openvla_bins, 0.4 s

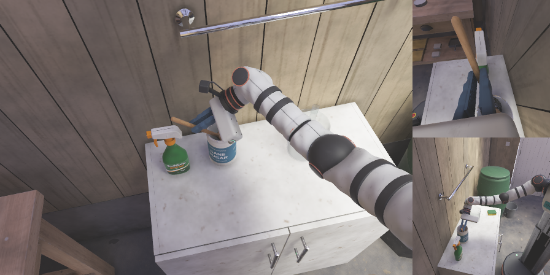R -31 -37 854, -75 46 47, -27 -87 41, 10. Camera 900, -8 -57 -82

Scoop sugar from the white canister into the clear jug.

122 144 112 143 121 75 0
